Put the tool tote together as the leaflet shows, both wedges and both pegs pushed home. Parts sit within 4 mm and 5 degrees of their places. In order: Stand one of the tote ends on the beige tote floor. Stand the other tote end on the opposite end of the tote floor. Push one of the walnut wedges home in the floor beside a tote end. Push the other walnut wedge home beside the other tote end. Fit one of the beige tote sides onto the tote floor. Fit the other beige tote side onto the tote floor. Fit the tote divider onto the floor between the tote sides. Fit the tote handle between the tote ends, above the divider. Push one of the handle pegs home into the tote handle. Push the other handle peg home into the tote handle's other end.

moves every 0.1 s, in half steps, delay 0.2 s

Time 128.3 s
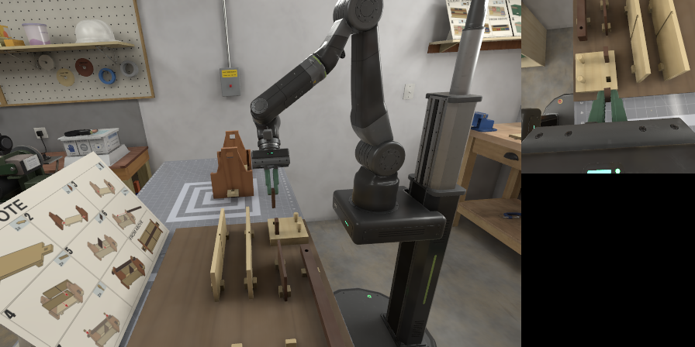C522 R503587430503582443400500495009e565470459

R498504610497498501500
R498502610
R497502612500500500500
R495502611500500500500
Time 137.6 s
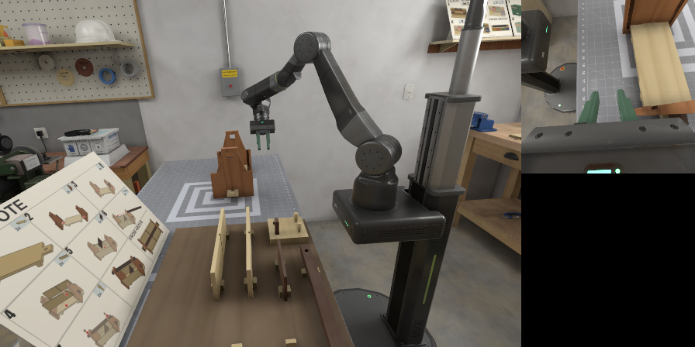C522 R499585525503578437400499495029e547484501

R508498384
R510498385
R510498385
R509498387
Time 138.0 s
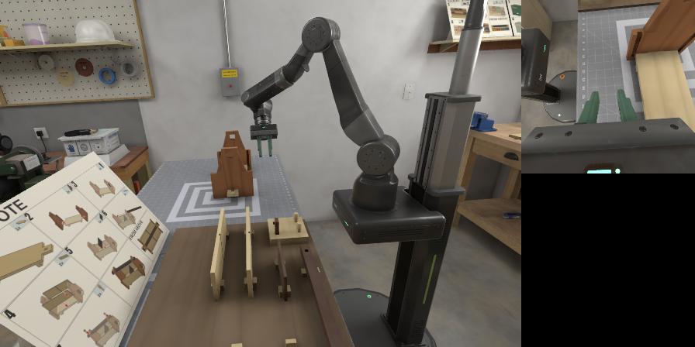C522 R500586504503578438400499495029e550479491

R507498386
R507498386
R507500386
R507500386
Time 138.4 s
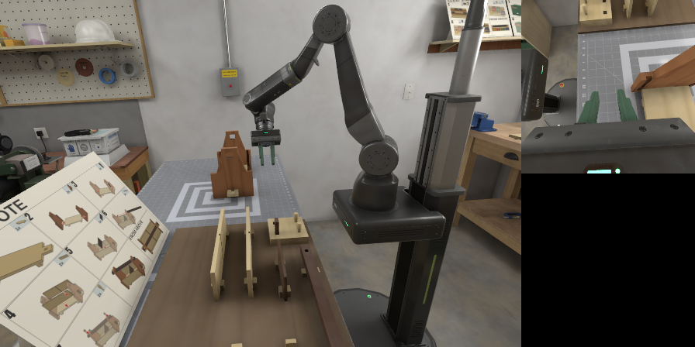C522 R502586476503578438400499495029e557473476

R505502386
R505504386498500499500
R505504386
R505504386
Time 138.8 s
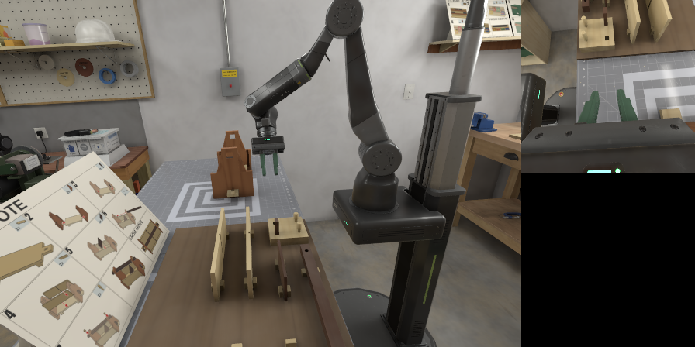C522 R503586455503578438400499495029e561471468

R505504386
R503504385
R503504388
R503504392500502500497
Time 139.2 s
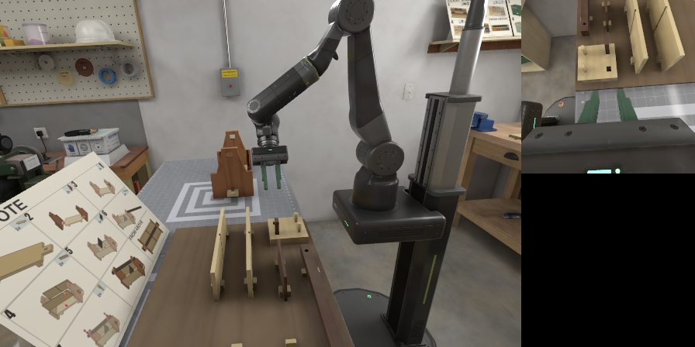C522 R504587430504578437400500494029e563470460

R503504414500502500497
R501502439
R501500469499500502497
hold
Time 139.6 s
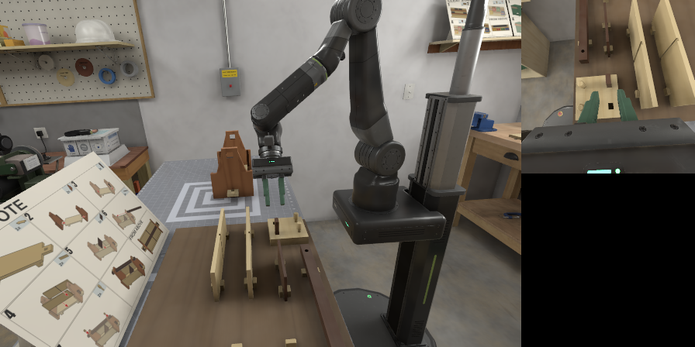C522 R505588408503578438400500495029e563471452

R500498500
hold
hold
hold
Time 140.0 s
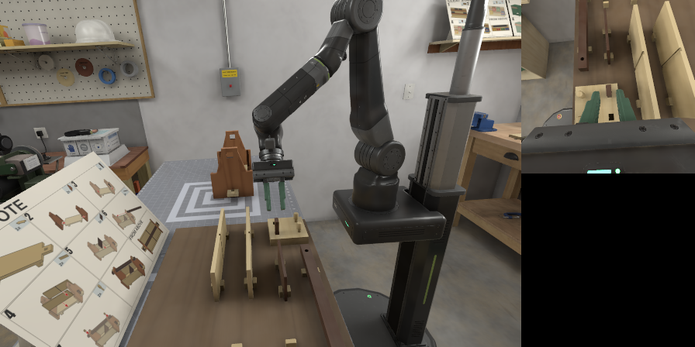C522 R505589404503578438400500495026e563471451

hold
hold
R500500504
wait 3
R502508497
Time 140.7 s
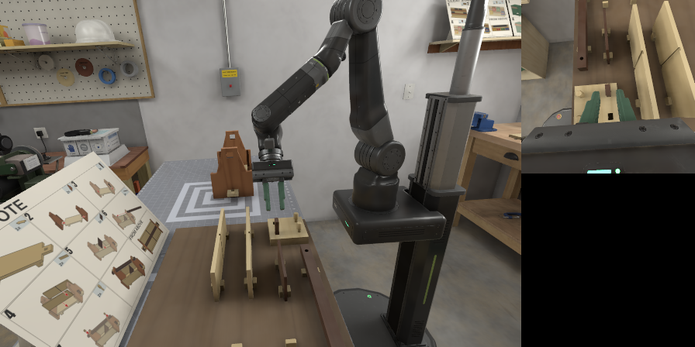C522 R504589404503578437400500495026e563471451

R504518491
R504530483
R503538481
R501534487
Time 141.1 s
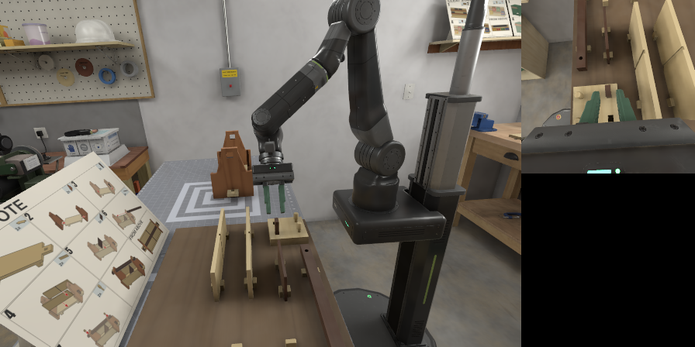C522 R505592402503578437400500495026e560472449

R500522496498500499500
R502508501
hold
hold
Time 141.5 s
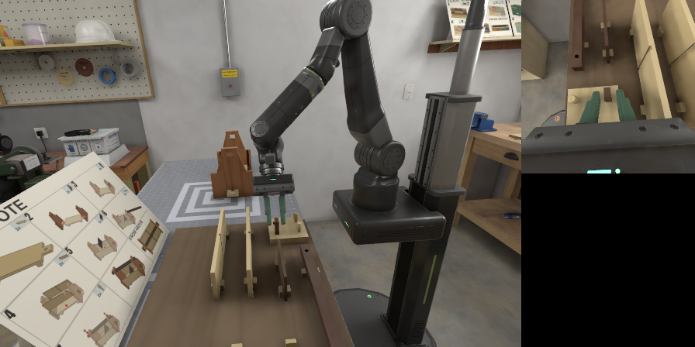C522 R504598400503578437400500495026e555474447

R502500501500500500474
hold
hold
hold
hold
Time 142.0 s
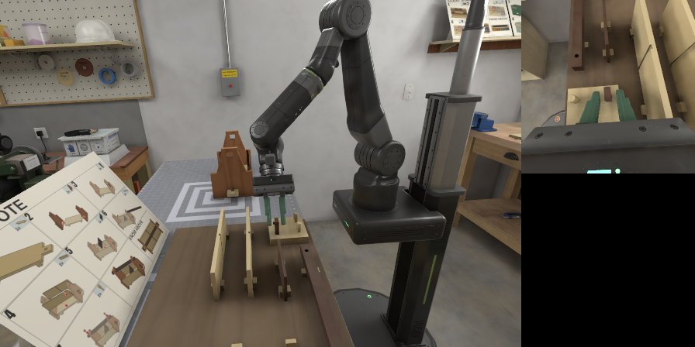C522 R505598400503578437400500495026e555474447

hold
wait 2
R502478501
R501458503502502501500
R498448511504512500500
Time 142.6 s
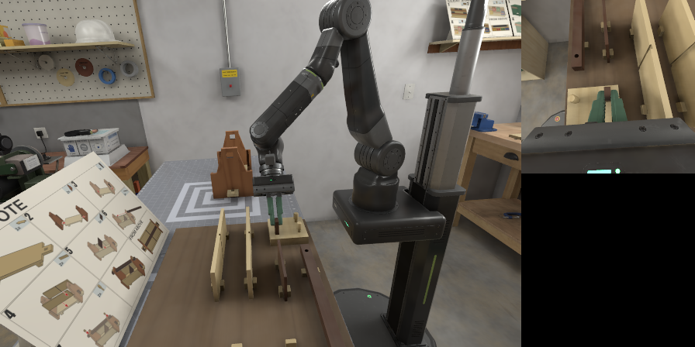C522 R505598400503578437400500495009e556474448

R492450519506524499500
R489464524507532500500
R489482528509536501500
R489490528508538498500
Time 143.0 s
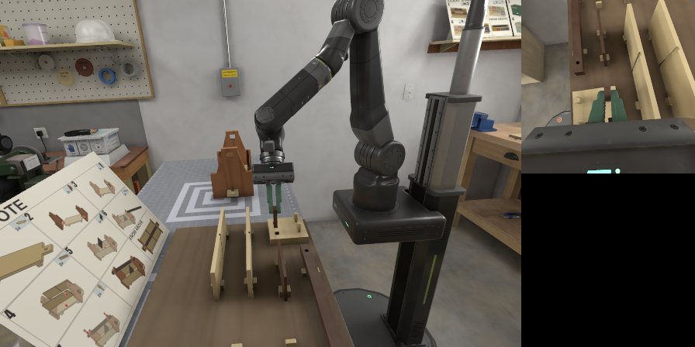C522 R503587403496580440400500507009e568469452

R486490529508538498500
R488490530509538497500
R488490530509538497500
R490490530509538497500
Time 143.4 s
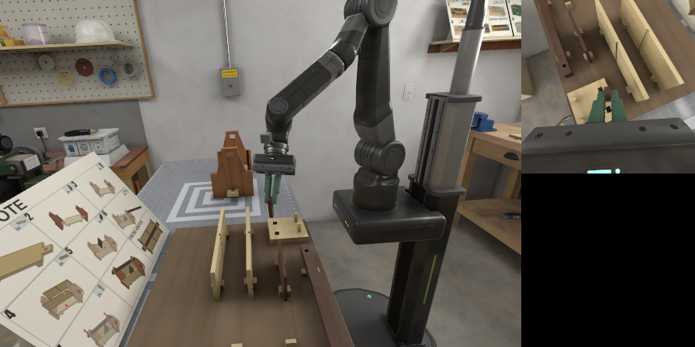C522 R500585409481583448406500534009e575468454

R488490530508538495500
R488492530507538497500
R488492530507538497500
R489492528505538496500
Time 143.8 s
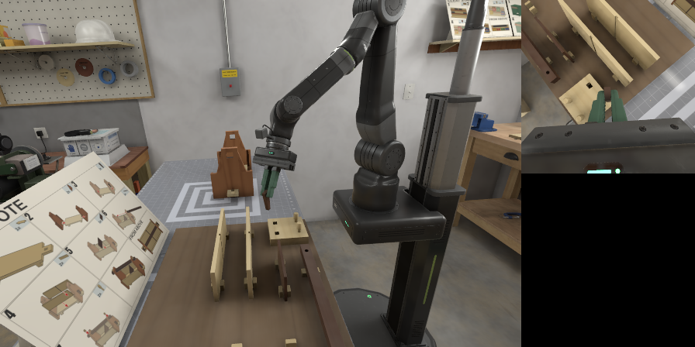C522 R498583415472587458417501556009e579467455

R488494530503540495500
R488496530502540497500
R486496529503538499500
R486496529503538499500
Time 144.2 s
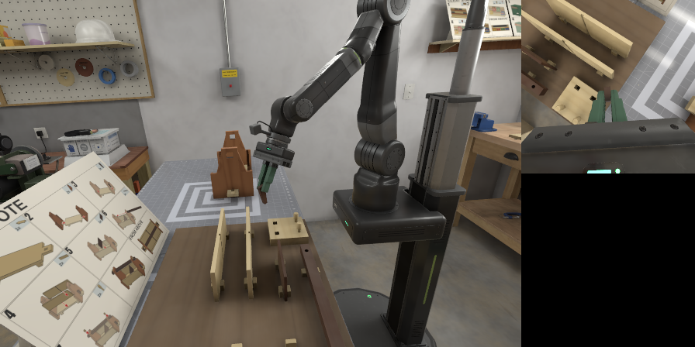C522 R495582422464589472439500580009e582466456

R484498528500540500500
R484498528499540502500
R484500528499540502500
R483500530501540503500
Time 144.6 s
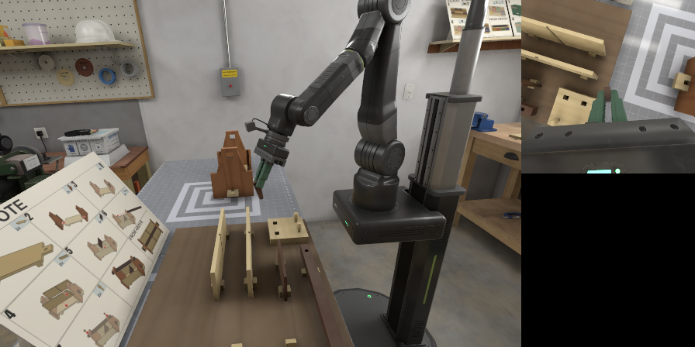C522 R492581428458589484464500593009e582466455

R482502529501538503500
R482502529500538504500
R482504529498540506500
R483504527500540507500
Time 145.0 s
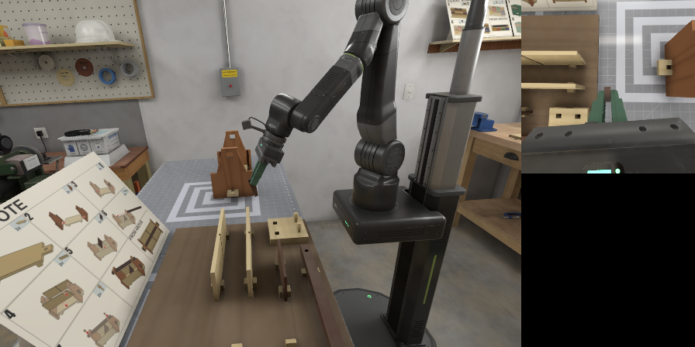C522 R488581434454589497492500600009e579467454

R483504527502538508500
R482504529502538508500
R482504529502538508500
R483506527503538507500
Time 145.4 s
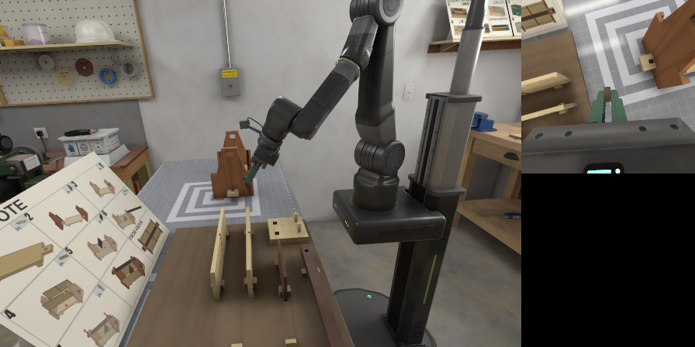C522 R484582439450586511521499598009e574468452

R483504527503538507500
R483504527503538507500
R483504527503538507500
R484506528506538506500
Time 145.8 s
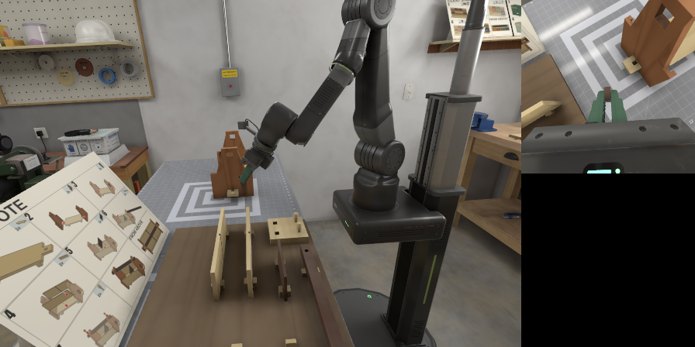C522 R480583445452583527547499588009e568470449

R484504528506538506500
R487504527506538506500
R487504527506538506500
R487504527507538504500
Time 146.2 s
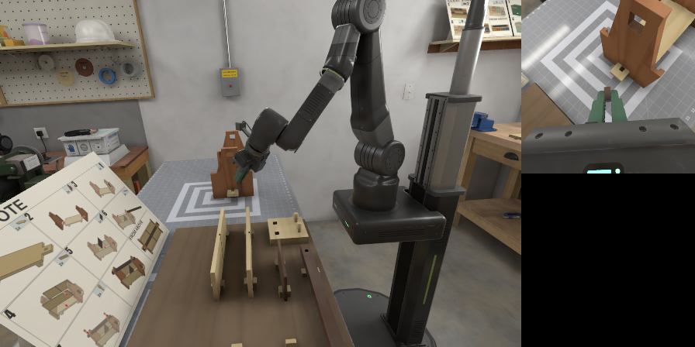C522 R476585451458580542570500571009e560473445

R487504527507538504500
R488504526507538504500
R488504526507538504500
R488504526506538502500
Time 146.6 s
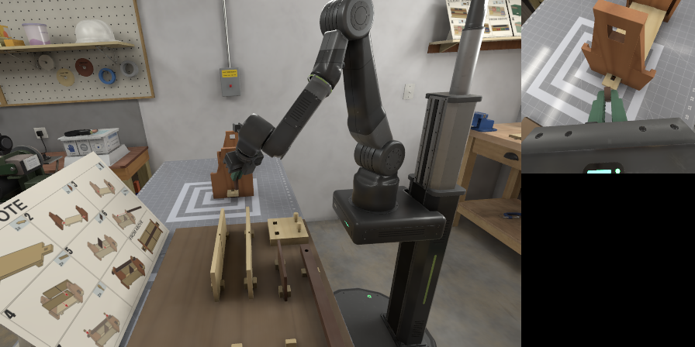C522 R473586457469577556588500548009e551477442

R488506526506538502500
R490508527508538503500
R490510530509536501500
R493518529504526500500
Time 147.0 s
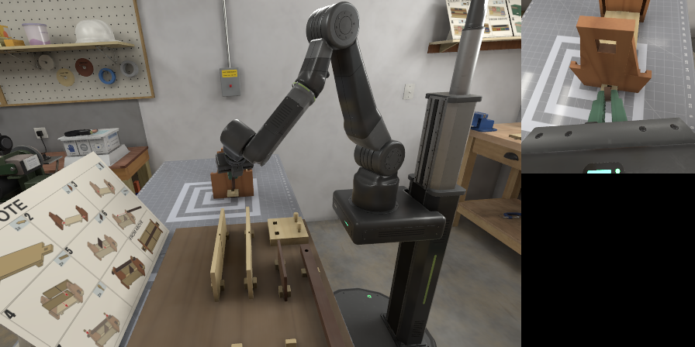C522 R470587461483574565597499525009e544481440

R497524527502514501500
R501516517502504501500
hold
hold
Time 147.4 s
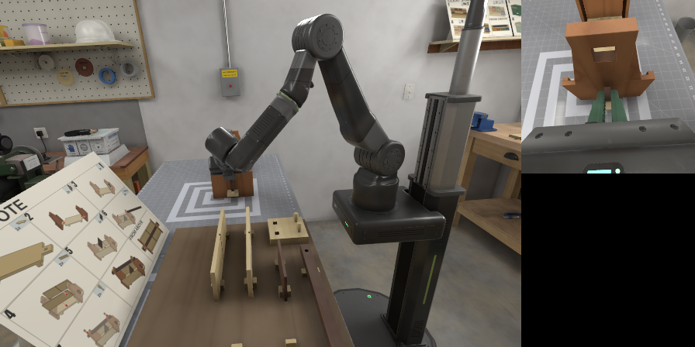C522 R469591467496571570600499506009e536486439

R502498501
hold
R502502504
R502508504500502500500
R502508504
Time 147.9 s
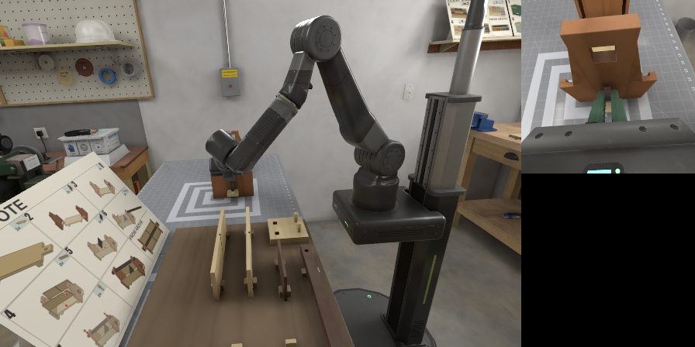C522 R469592468496571570600500506009e535487439

R502506504
R503506502
R502506501
hold
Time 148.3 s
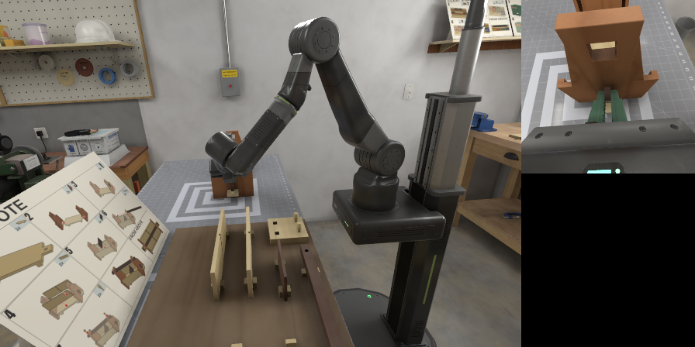C522 R469594468497571570600499505009e534487439

hold
hold
R503506502
R502512504502500501500
R502514504
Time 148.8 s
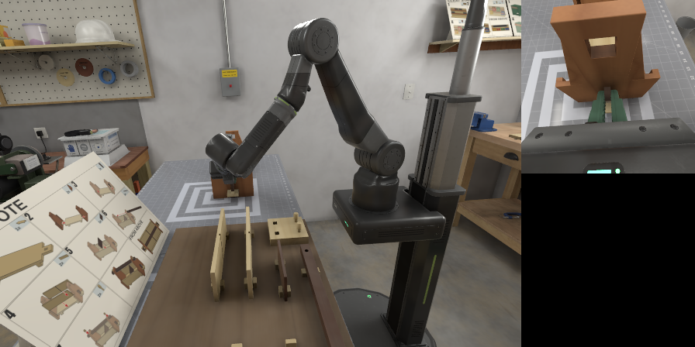C522 R469594468497571570600499505009e533488439

R501514503
R502510501
R503508502
R503508502500500500500
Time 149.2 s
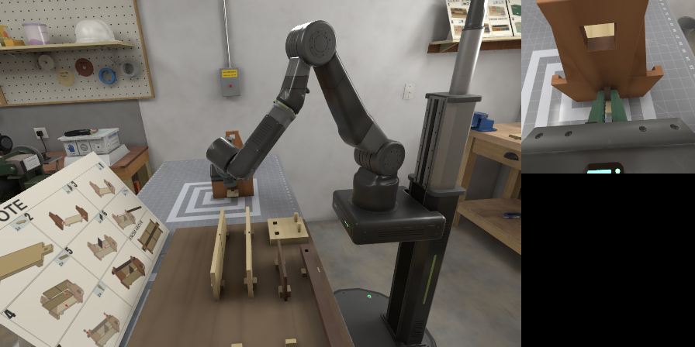C522 R469597469497570571600500505009e531489438

hold
R503502502
R503500502
R503496502
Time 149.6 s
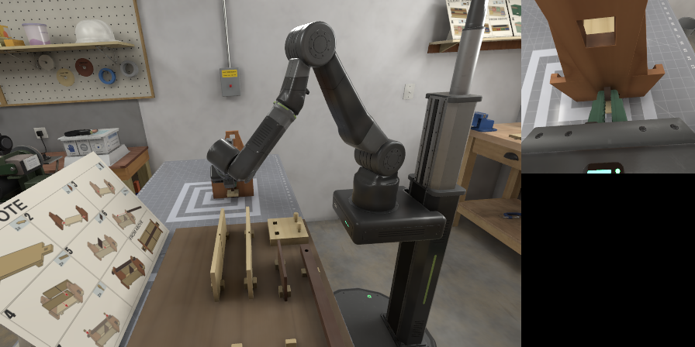C522 R469598469496570572600500505009e531490438

R503494502
hold
hold
hold
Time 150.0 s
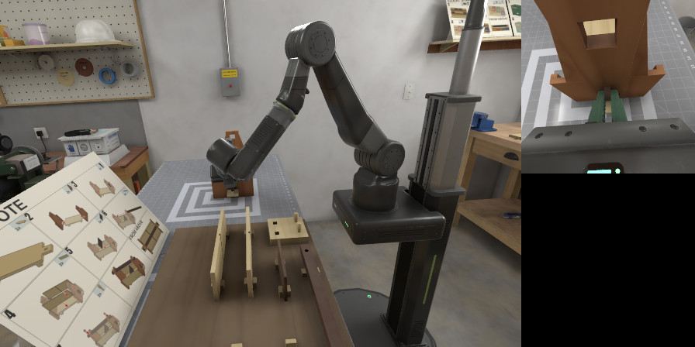C522 R469598469497571571600500505009e531489438

R502498501
R502502501
hold
hold
R502500501500500500520
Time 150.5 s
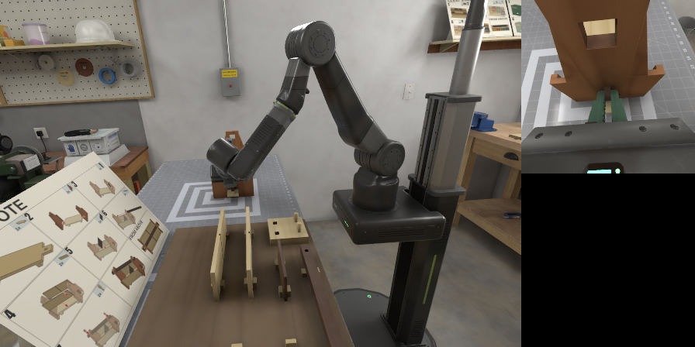C522 R469598469497570571600500505009e531489438

hold
hold
hold
hold
hold
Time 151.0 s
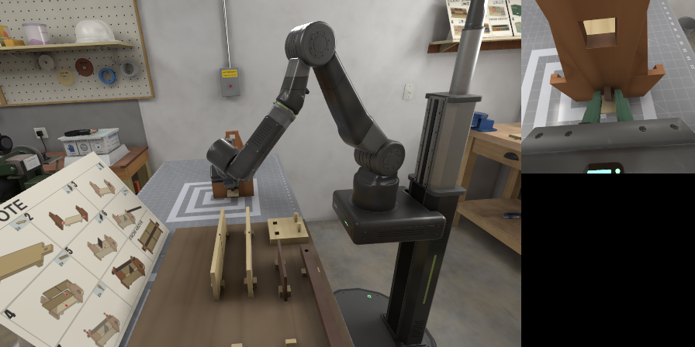C522 R469598469497570571600499505029e531489438

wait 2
R503480492
R502460478
R503444454493500500500
R504444436482500498500
R505464427472500499500
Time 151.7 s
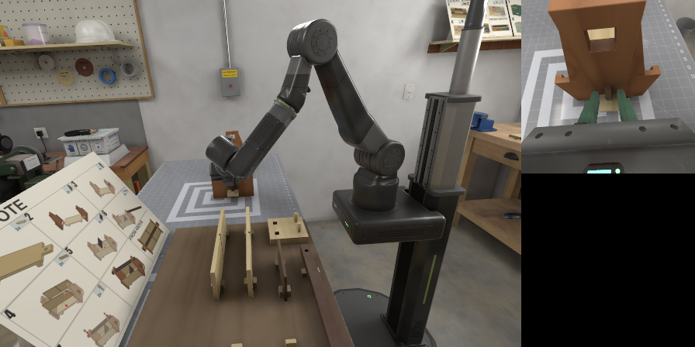C522 R469594467497570571600500505029e533488438

R504488424465500499500
R501502425462500497500
R502502423459500497500
R502502423459500497500
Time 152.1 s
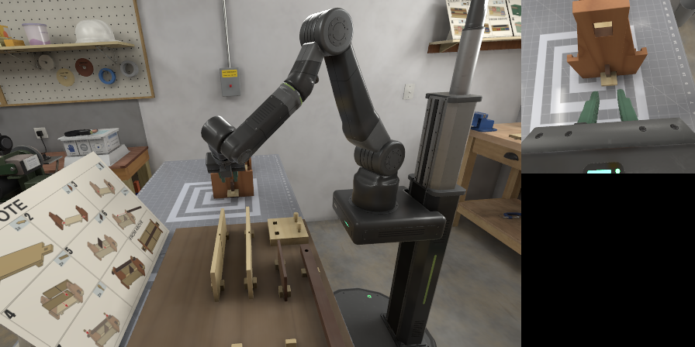C522 R469586449498584554600500505029e542483437

R504500424461500498500
R502500423461500498500
R502498423459500497500
R502498423459500497500
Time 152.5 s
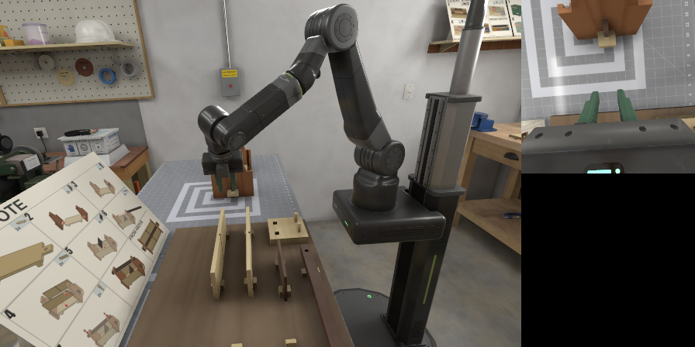C522 R469587433499596528600499505029e545481437

R502498423459502497497
R503496421459502497497
R502496423460500500500
R504496424460500500500
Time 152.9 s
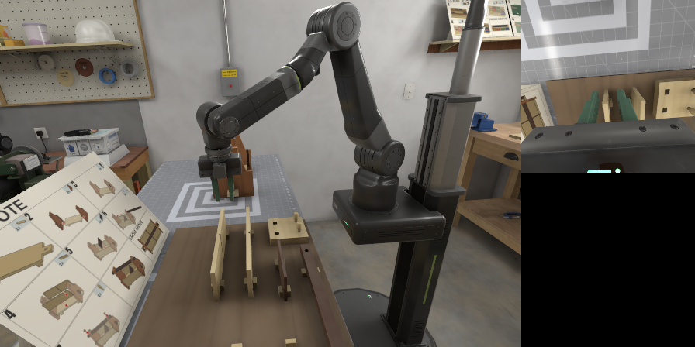C522 R469587418501600502600499505029e545481437

R502494423459500497500
R502494423459500497500
R502494423459502497500
R503492426461502498500
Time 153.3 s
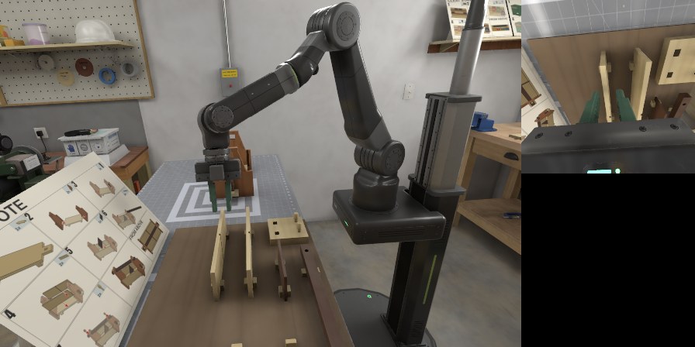C522 R469586398502595470600500506026e544481437

R502492430462500499500
R503494444468500498500
R502496463477500499500
R502496482488500500500
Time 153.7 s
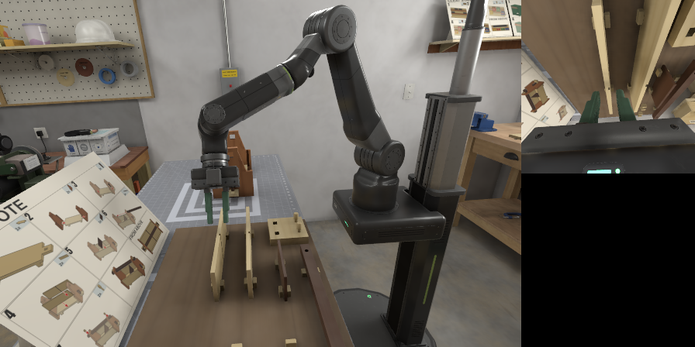C522 R469585382503583445600500505026e542483437

hold
hold
hold
hold
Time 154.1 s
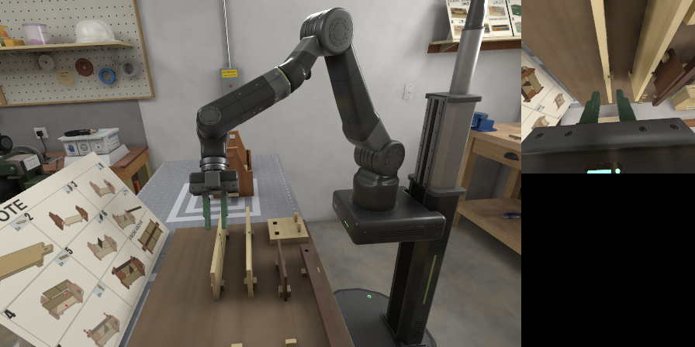C522 R469584378503579439600500505026e541483436

hold
R503500502
hold
R503498502
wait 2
R502512497
R503526492
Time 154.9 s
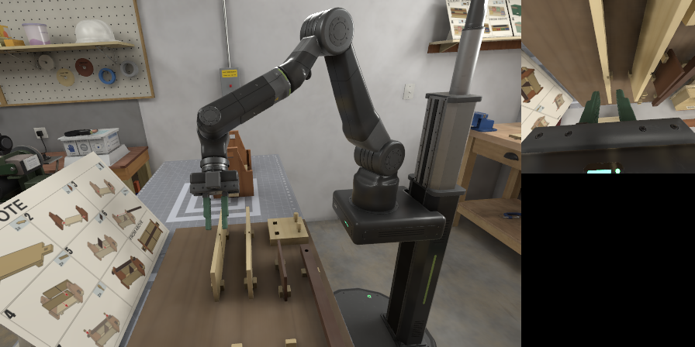C522 R470585379503579439600500505026e541483437

R503542485
R502550482
R503544488
R503528495
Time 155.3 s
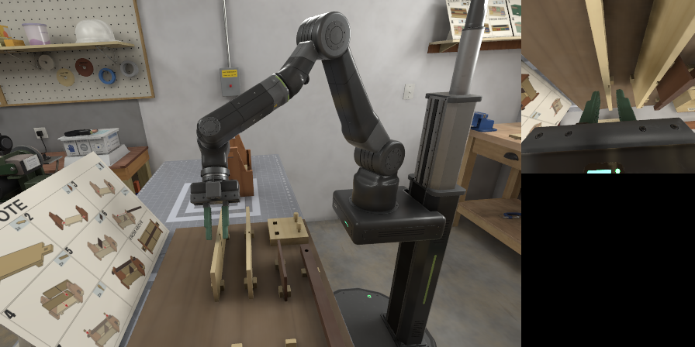C522 R470593375503579439600500505026e537487433

R504512500
hold
hold
R501498503500500500474
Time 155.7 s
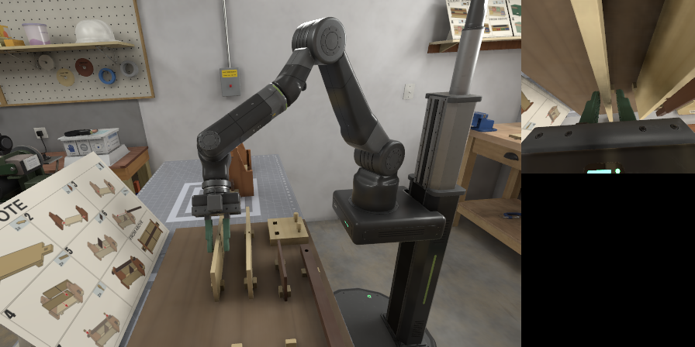C522 R470597375503579439600500505026e535488432

hold
hold
hold
hold
hold
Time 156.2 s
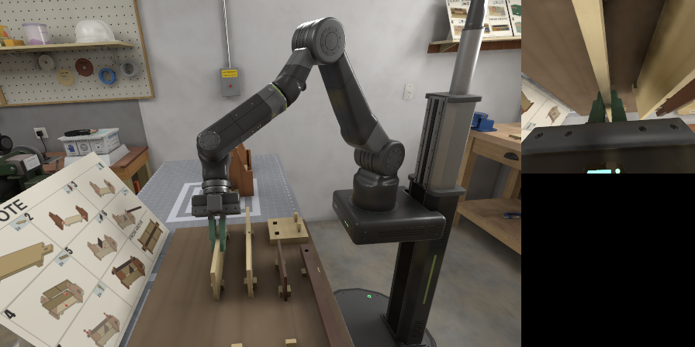C522 R470597375503579439600500505009e535488432

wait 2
R502478501
R501456506
R495432523
R486422543498500499500
R475434572
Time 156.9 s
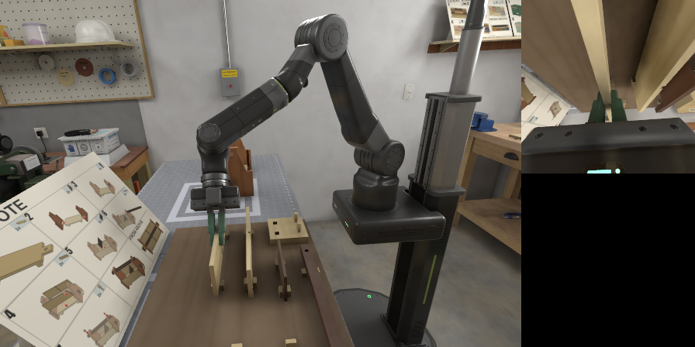C522 R469589376503579439600500505009e539485434

R467454591
R465466599
R465466599499498502500
R465466599
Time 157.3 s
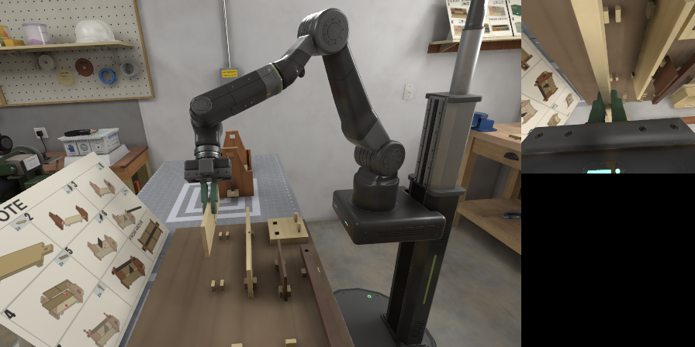C522 R462578394504579438600499505009e539483444

R464466600
R466468600498500499500
R470470602
R476478604
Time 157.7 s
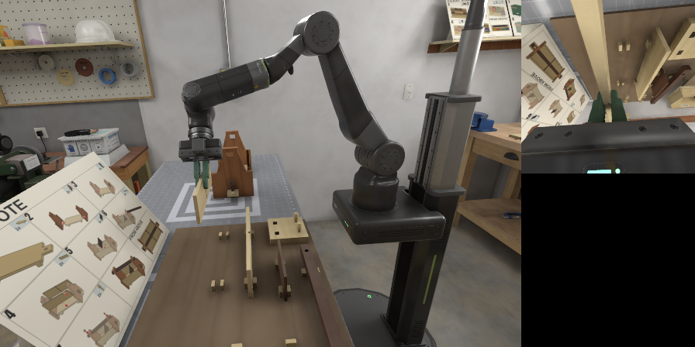C522 R455572412504578438600500506009e537483451

R484486606
R493494607
R499498609
R502500608
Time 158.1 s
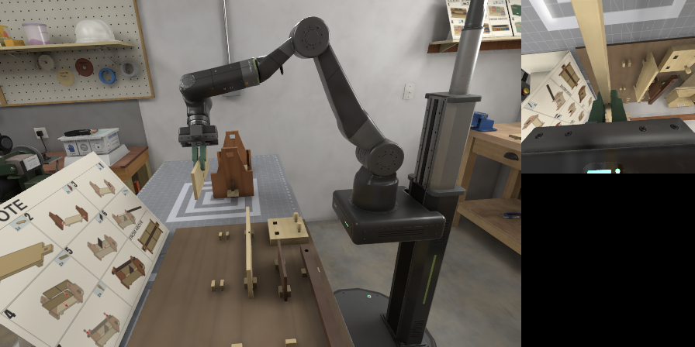C522 R451568435504578437600500506009e534484460

R503500609
R502500611
R500500610
R500502607
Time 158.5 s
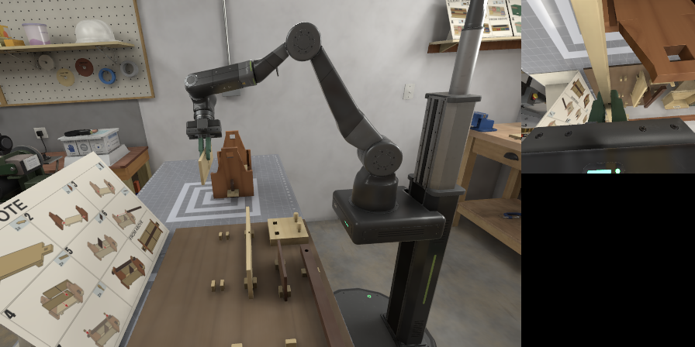C522 R451568458504578437600500506009e532486470

R500502607
R502502608
R505502603
R510512576
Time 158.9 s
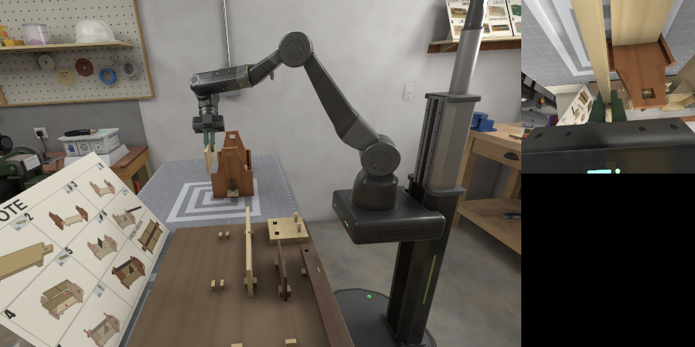C522 R450569482504578437600500506009e528490481

R515520543
R512514515
hold
hold
